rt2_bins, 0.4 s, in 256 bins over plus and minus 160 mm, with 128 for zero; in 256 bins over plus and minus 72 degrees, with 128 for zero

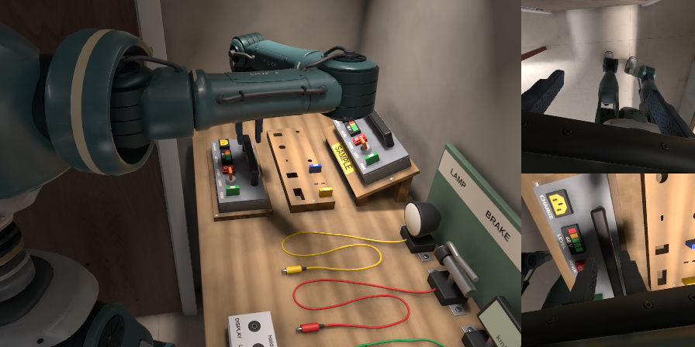R 413 -331 113, 0 0 -100, 31 -95 1, 31. L 293 196 299, 0 0 -100, 0 -100 0, 110. Base. Camera -404 -463 650, 78 10 -61, 14 -99 2

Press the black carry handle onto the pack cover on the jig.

0 128 128 178 128 128 128 184 128 128 128 128 128 128 0 128 128 128
